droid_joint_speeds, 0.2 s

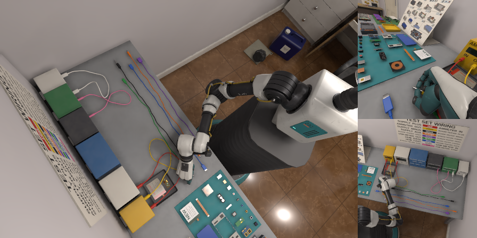R joints -7 30 115 55 -65 2, 393 -233 -2, -11 40 -91, 96 28 0, 0, tips 17 40 106, 19 56 107, 7 43 70, -10 41 62, -22 40 57. Torso joints 334. Base. Camera 591 -435 1118, -35 0 -94, -51 84 18

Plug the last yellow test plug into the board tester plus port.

[-0.04, -0.37, 0.15, -0.55, -0.06, 0.33, 1.00, 0.005, 0.008, -0.004, 0.001, -0.005, -0.005, 0.000, 0.000, -0.009, 0.000, 0.000, -0.008, 0.004, 0.005, -0.007, 0.000, 0.000, 0.000, 0.00]
